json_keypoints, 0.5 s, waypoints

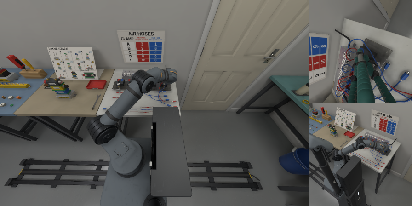R -159 -662 936, -1 -74 -68, -87 33 -35, 21. Base. Head -89 52. Camera -60 94 1547, 1 -62 -79, -100 -1 0
{"arm": {"points": [-158.4, -573.5, 1017.3, -141.3, -668.7, 943.4, -177.4, -654.9, 928.8]}, "base": [0.0, 0.0, 0.000], "head": [-1.560, 0.908]}

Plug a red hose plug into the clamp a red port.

{"arm": {"points": [-155.4, -535.4, 1097.7, -142.9, -598.0, 994.1, -183.4, -593.8, 994.6]}, "base": [-0.1, 0.0, 0.000], "head": [-1.559, 0.908]}
